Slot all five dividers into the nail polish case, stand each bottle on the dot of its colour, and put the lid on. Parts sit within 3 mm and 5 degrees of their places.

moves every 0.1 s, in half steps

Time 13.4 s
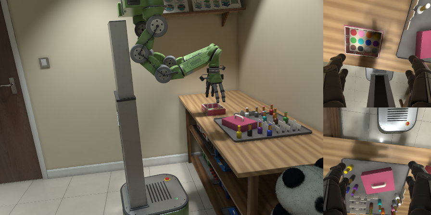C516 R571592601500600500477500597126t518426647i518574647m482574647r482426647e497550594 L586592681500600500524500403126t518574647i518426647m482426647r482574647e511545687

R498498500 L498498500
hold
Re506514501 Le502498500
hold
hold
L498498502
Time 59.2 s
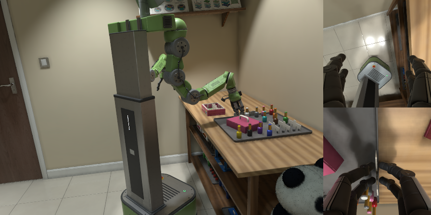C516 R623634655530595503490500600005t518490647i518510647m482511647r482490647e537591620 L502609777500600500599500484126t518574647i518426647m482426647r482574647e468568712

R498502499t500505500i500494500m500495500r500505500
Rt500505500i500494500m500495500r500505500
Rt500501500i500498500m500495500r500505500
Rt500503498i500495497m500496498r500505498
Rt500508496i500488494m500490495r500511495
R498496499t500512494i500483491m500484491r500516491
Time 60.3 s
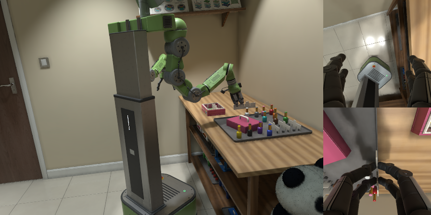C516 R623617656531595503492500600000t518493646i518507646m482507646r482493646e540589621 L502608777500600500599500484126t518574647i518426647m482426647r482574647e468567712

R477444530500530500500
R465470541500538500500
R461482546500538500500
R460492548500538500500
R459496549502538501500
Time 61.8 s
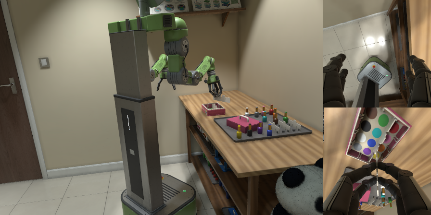C516 R593611693518595474583500556000t518493646i518507646m482507646r482493646e541567644 L502609778500600500599500484126t518574647i518426647m482426647r482574647e468567711

R461500546503538500500
R461502546502538501500
R461506546502538501500
R464512543502538501500
R473524535501536498500
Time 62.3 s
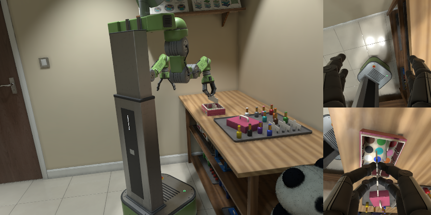C516 R583613706508595470597500525000t518493646i518507646m482507646r482493646e543558655 L502609778500600500599500484126t518574647i518426647m482426647r482574647e468567711

R481534524501532498500
R490532510502524501500
R497522500502516501500
R501512496503508500500
hold
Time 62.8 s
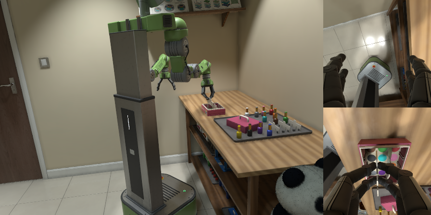C516 R581620708503595470600499509000t518493646i518507646m482507646r482493646e544558658 L502609778500600500599500484126t518574647i518426647m482426647r482574647e468567711

hold
R500498497500500500500
hold
hold
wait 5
R500504497
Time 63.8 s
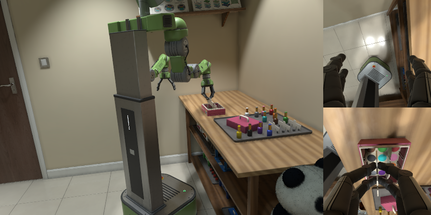C516 R581620708503595470600499509000t518493646i518507646m482507646r482493646e544558658 L502609778500600500599500484126t518574647i518426647m482426647r482574647e468567711

R500508497502500501500
R500510497
R498510496502500501500
R498510496
R500510497
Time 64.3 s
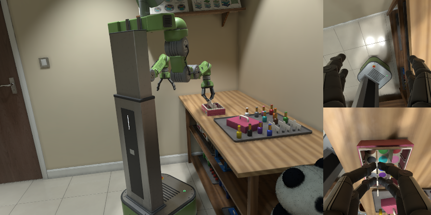C516 R581623708502596471600500509000t518493646i518507646m482507646r482493646e544560658 L502609778500600500599500484126t518574647i518426647m482426647r482574647e468567711

R500510497
R500510497
R500512497
R500510497
R498510499
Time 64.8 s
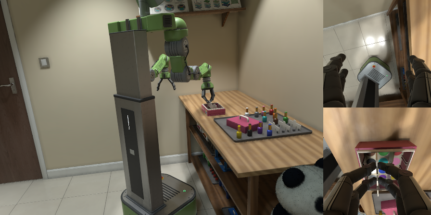C516 R581626708502596471600500508000t518493646i518507646m482507646r482493646e544561658 L502609778500600500599500484126t518574647i518426647m482426647r482574647e468567711

R498510499
R500510497
R500510497
R500510497
R498510499
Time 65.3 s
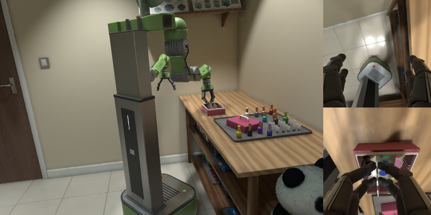C516 R581629708502596471600500509000t518493646i518507646m482507646r482493646e544562658 L502609778500600500599500484126t518574647i518426647m482426647r482574647e468567711

R498510499
R500510497
R501510498
R500510497
R498510499
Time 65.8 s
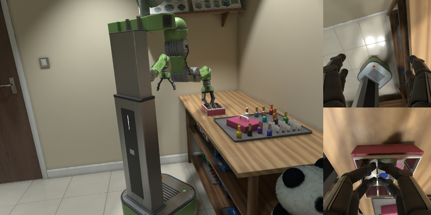C516 R581632708502596471600500509000t518493646i518507646m482507646r482493646e544564658 L502609778500600500599500484126t518574647i518426647m482426647r482574647e468567711

R498510499
hold
R500502497
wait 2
R498500499t500506497i500491496m500492496r500509496
R498498499t500501500i500499500m500499500r500501500
R500496497t500499500i500501500m500501500r500499500
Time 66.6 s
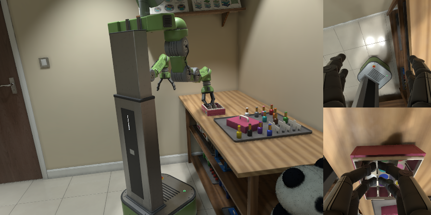C516 R581633708502596471600500509000t518492647i518508647m482508646r482492647e544564658 L502609778500600500599500484126t518574647i518426647m482426647r482574647e468567711

R500494497t500498500i500501500m500501500r500499500
Rt500498499i500502499m500502499r500498499
Rt500498500i500502500m500502500r500498500
Rt500495500i500505500m500505500r500495500
hold
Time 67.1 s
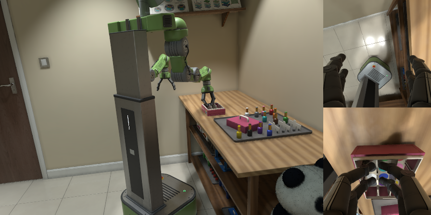C516 R581632708502596471600500509008t518488647i518512647m482512646r482489646e544564658 L502609778500600500599500484126t518574647i518426647m482426647r482574647e468567711

Rr500496500
Ri500502500
R500486497
R500466497
R502440494
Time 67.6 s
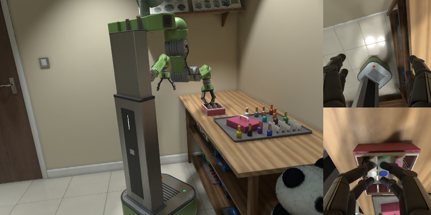C516 R581628708502596471600500509013t518486647i518514647m482514646r482486646e544563658 L502609778500600500599500484126t518574647i518426647m482426647r482574647e468567711

R507416488
R523418467
R548446439
R567476415
R573492407
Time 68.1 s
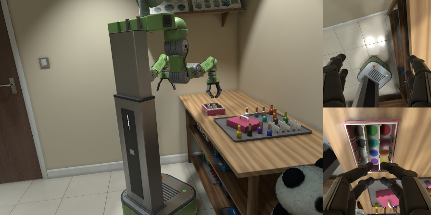C516 R592614694502596471600500509013t518486647i518514647m482514646r482486646e546556650 L502609778500600500599500484126t518574647i518426647m482426647r482574647e468567711

R573498407498498499500
R570500408
R568500406
R567498408
R564500405
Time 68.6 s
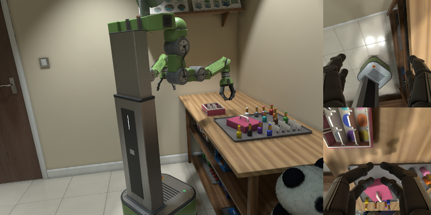C516 R611614670503596471600500509013t518486647i518514647m482514646r482486646e550560639 L502609777500600500599500484126t518574647i518426647m482426647r482574647e468567711

R559500402
R556500399
R555498398498500499500e518520468 Le502498501
R553498397e511512483 Le502506504
R552498398
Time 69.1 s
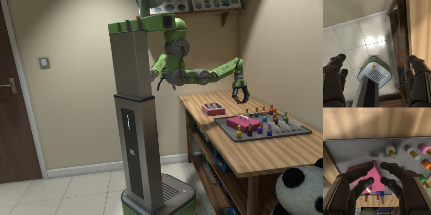C516 R626614643503596471600500509013t518486647i518514647m482514646r482486646e555564629 L502609777500600500599500484126t518574647i518426647m482426647r482574647e468567711

R551498400
R552498398
R552500398
R552498398498498499500
R552498398
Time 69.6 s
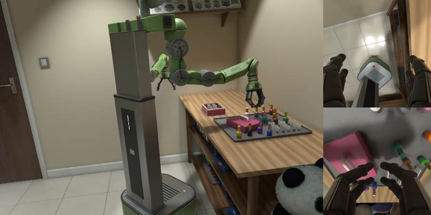C516 R640614616502595470599501510013t518486647i518514647m482514646r482486646e562565621 L502609777500600500599500484126t518574647i518426647m482426647r482574647e468568712

R552498398
R551502403
R548508410
R537514427
R523520454
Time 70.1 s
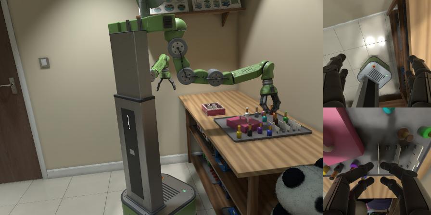C516 R652616593502595470600501510013t518486647i518514647m482514646r482486646e573563612 L502608777500600500599500484126t518574647i518426647m482426647r482574647e468568712

R510518480
R501510496
hold
R496498502498500499500
hold
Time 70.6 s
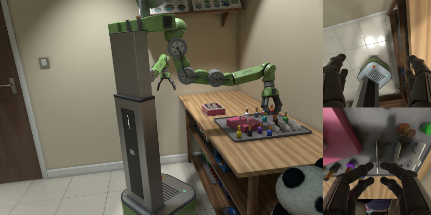C516 R652618592503595470599500510013t518486647i518514647m482514646r482486646e573564611 L502609777500600500599500484126t518574647i518426647m482426647r482574647e468568712

hold
R500516500
R498536499
R498552499498500499500
R498556499
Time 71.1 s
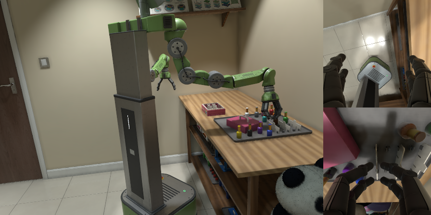C516 R653627592503595469600500510013t518486647i518514647m482514646r482486646e573567611 L502609777500600500599500484126t518574647i518426647m482426647r482574647e468568712

R497548500
R497534500
R497516500
hold
hold
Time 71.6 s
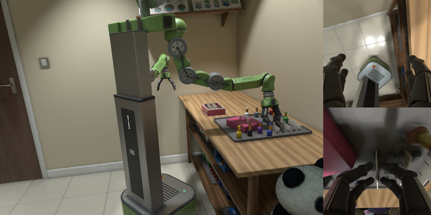C516 R653633592503595469600500510013t518486647i518514647m482514646r482486646e573569611 L502609777500600500599500484126t518574647i518426647m482426647r482574647e468568712

hold
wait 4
R497498500t500505500i500495500m500496500r500504500
R497500500502500501500
Rt500505500i500495500m500496500r500505500
R498500499t500505500i500494500m500496500r500505500
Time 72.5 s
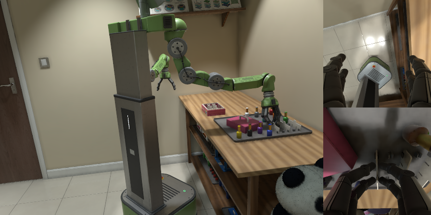C516 R652634592503595470599500510003t518491647i518510647m482510646r482490646e573569611 L502609777500600500599500484126t518574647i518426647m482426647r482574647e468568712

Rt500505500i500495500m500496500r500505500
Rt500502500i500497500m500496500r500505500
R497500500i500497499m500499500r500501500
R497500500t500506497i500491496m500493497r500507497
Rt500510495i500485492m500487493r500513493
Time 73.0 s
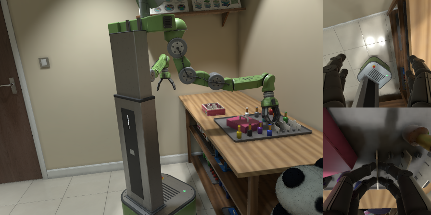C516 R652634592503595469600500510000t518493647i518508647m482508647r482493647e574569611 L502609777500600500599500484126t518574647i518426647m482426647r482574647e468568712

Rt500513494i500481491m500484492r500516492
Rt500512494i500482491
R498500499
hold
hold
R497476500
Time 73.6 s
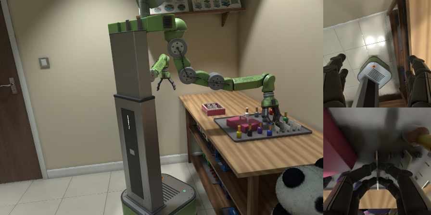C516 R652634592503595470599500510000t518494646i518507647m482507646r482494646e574569611 L502609777500600500599500484126t518574647i518426647m482426647r482574647e468568712

R497450500
R500416500
R493402505500498500500
R477414536500486500500
R460440570500472500500
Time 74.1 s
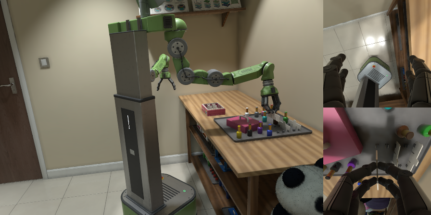C516 R651615594505595470599499514000t518494646i518507647m482507646r482494646e571564612 L502608777500600500599500484126t518574647i518426647m482426647r482574647e468568712

R448468592499464502500
R445488599499462502500
R444498604500462503500
R444500604502462501500
R444500601502462501500
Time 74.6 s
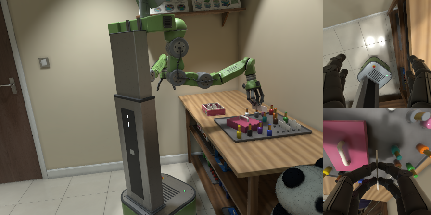C516 R638611620515595472589500546000t518494646i518507647m482507646r482494646e555568620 L502609777500600500599500484126t518574647i518426647m482426647r482574647e468568712

R444500601502460501500
R444500604500460503500
R443502602499462502500
R444502601500462500500
R444500601502462501500
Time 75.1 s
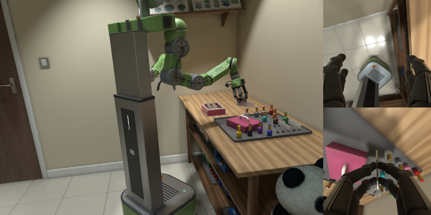C516 R624611647523595478567500574000t518494646i518507647m482507646r482494646e544570624 L502609777500600500599500484126t518574647i518426647m482426647r482574647e468568712

R444500601502462501500
R441500598502462501500
R434500593502462501500
R431500588502462501500
R423500582502462501500
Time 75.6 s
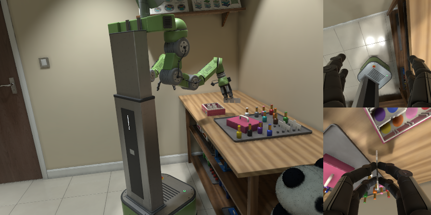C516 R608611673529595488538500592000t518494646i518507647m482507646r482494646e537571628 L502609777500600500599500484126t518574647i518426647m482426647r482574647e468568712

R418500578502462501500
R414500575502462501500
R414504570502462501500
R422518563500464503500
R435532553499468502500
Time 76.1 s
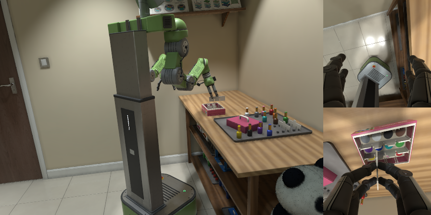C516 R587612693531595498505500600000t518494646i518507647m482507646r482494646e530572629 L502609777500600500599500484126t518574647i518426647m482426647r482574647e468568712

R461540530500476500500
R484536510502482501500
R497522498
hold
hold
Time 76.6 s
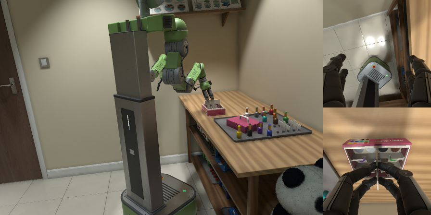C516 R582620697531595502491501600000t518494646i518507647m482507646r482494646e528575628 L502609777500600500599500484126t518574647i518426647m482426647r482574647e468568712

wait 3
R501500498
hold
hold
R500498497
hold
R500498497
R500502497
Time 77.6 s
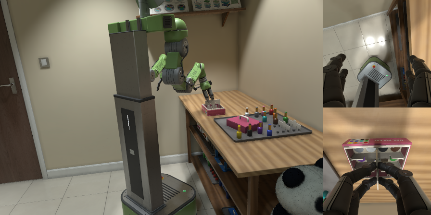C516 R582620697531595502491501600000t518494646i518507647m482507646r482494646e529575628 L502609778500600500599500484126t518574647i518426647m482426647r482574647e468568712

R501506498502500501500
R502508497
R502510497
R500512497
R498512499
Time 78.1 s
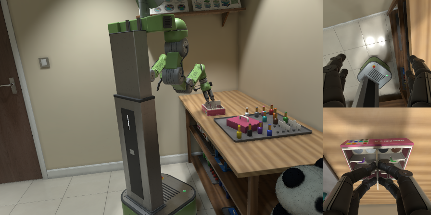C516 R582622697530595503491500600000t518494646i518507647m482507646r482494646e529576628 L502609778500600500599500484126t518574647i518426647m482426647r482574647e468568712

R498510499
R500510497
R500510497
R500510497
R500510497
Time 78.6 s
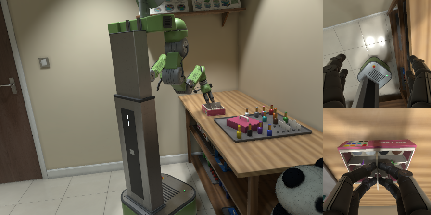C516 R582625697530595503491500600000t518494646i518507647m482507646r482494646e528577628 L502609778500600500599500484126t518574647i518426647m482426647r482574647e468568712

R500510497
R498510499
R498512499
R500512497
R500510497
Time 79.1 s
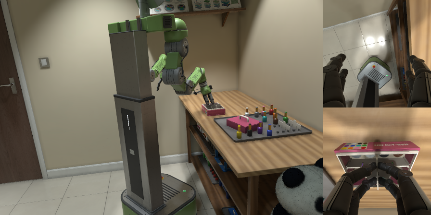C516 R582629697530595503491500600000t518494646i518507647m482507646r482494646e528578627 L502609778500600500599500484126t518574647i518426647m482426647r482574647e468568712

R500510497
R500510497
R500510497
R500510497
R500512497
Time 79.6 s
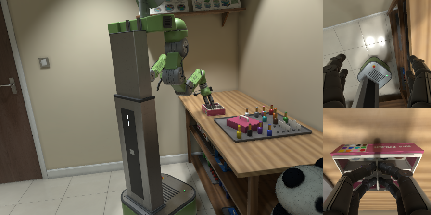C516 R582631697530595503491500600000t518494646i518507647m482507646r482494646e528579627 L502609778500600500599500484126t518574647i518426647m482426647r482574647e468568712

R500512497
R500508497
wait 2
Rt500506497i500490496m500492496r500509496
R500500497t500501500i500499500m500499500r500501500
R500498497t500499500i500501500m500501500r500499500
R500494497t500498500i500501500m500501500r500498500
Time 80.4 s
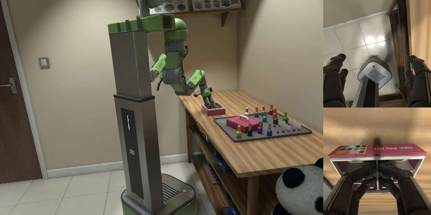C516 R582633697530595503491500600000t518493647i518509647m482509646r482493647e528579627 L502609778500600500599500484126t518574647i518426647m482426647r482574647e468568712

Rt500498499i500501499m500502499r500498499
Rt500497500i500502500m500502500r500497500
Rt500495500i500506499m500505500r500495500
Rt500495500
Ri500503499m500503500r500496500
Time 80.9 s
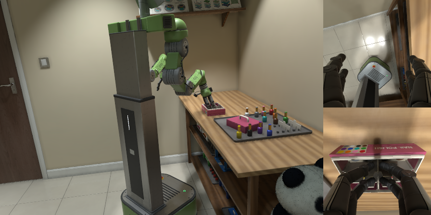C516 R582632697530595503491500600010t518487646i518514646m482513646r482488646e528579627 L502609777500600500599500484126t518574647i518426647m482426647r482574647e468568712

R500496500i500501500
R500478500
R500454500
R505426494500508500500
R514412483500516500500
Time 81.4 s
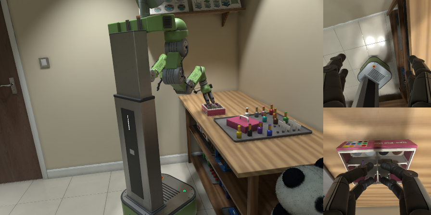C516 R583623697530595502493500600013t518486646i518515646m482514646r482486646e529576628 L502609778500600500599500484126t518574647i518426647m482426647r482574647e468568712

R539430460500526500500
R565462437500534500500
R582486422500536500500
R584496419500536500500
R581500419498536499500
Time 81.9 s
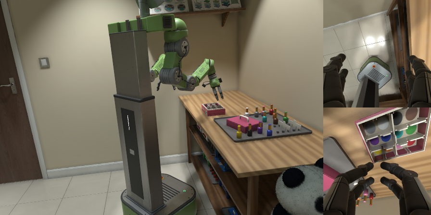C516 R599614681529595494522499598013t518486646i518515646m482514646r482486646e533572627 L502609778500600500599500484126t518574647i518426647m482426647r482574647e468568712

R579498419498536499500
R578498417498536499500
R576498412498536499500
R572500412498536499500
R570500410498536499500e539500495
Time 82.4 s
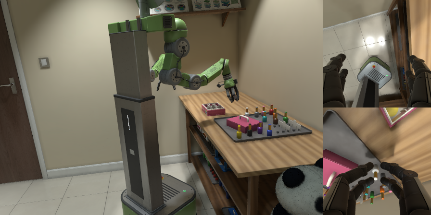C516 R619614659525595484552500585013t518486646i518515646m482514646r482486646e541570626 L502609777500600500599500484126t518574647i518426647m482426647r482574647e468568712

R569500409498538499500e545498495
R569498409500536497500e548494494
R569498409500536497500e552490492 Le502498501
R569498409498536499500e559488490 Le502496501
R569498409498536499500
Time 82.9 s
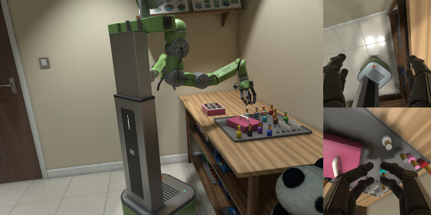C516 R638614635519595477577500563013t518486646i518515646m482514646r482486646e554568624 L502609777500600500599500484126t518574647i518426647m482426647r482574647e468568712

R570498408500536497500
R569498409500536497500
R568498411498536499500
R569498409498536499500
R570500410500536497500
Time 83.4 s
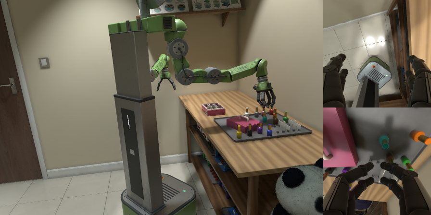C516 R656614610509595471594501534013t518486646i518515646m482514646r482486646e573561618 L502609777500600500599500484126t518574647i518426647m482426647r482574647e468568712

R565504417500532497500
R558508426500530497500
R541516448500522497500
R522520472500514497500
R507516491498506499500
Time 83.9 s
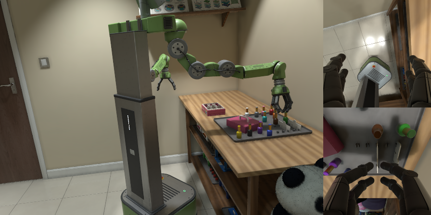C516 R668618593503595470599501511013t518486646i518515646m482514646r482486646e589551612 L502608777500600500599500484126t518574647i518426647m482426647r482574647e468567712

hold
hold
R496496502501500498500
hold
hold
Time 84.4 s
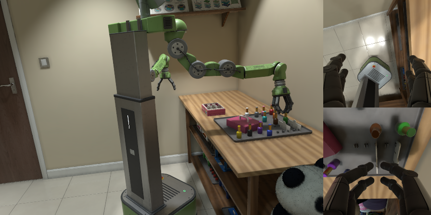C516 R669618593503595470600500510013t518486646i518515646m482514646r482486646e590551612 L502609777500600500599500484126t518574647i518426647m482426647r482574647e468567712

hold
hold
hold
R496498502
hold
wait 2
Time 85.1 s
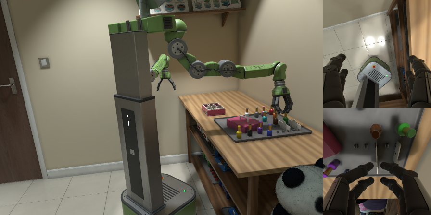C516 R669618593503595470600500510013t518486646i518515646m482514646r482486646e590551612 L502609777500600500599500484126t518574647i518426647m482426647r482574647e468567712

R497516500
R494536501498500499500
R494550501
R497554500
R498546499
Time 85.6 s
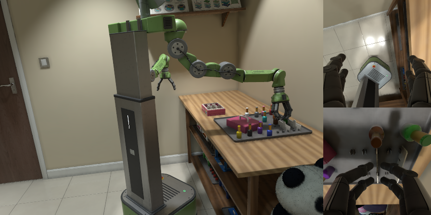C516 R668630593503595469600500510013t518486646i518515646m482514646r482486646e590554612 L502609777500600500599500484126t518574647i518426647m482426647r482574647e468567712

R497534500
R497516500
R497504500
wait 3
R497498500t500502500i500498500m500498500r500502500
R497500498500502500500t500504500i500496500m500496500r500504500
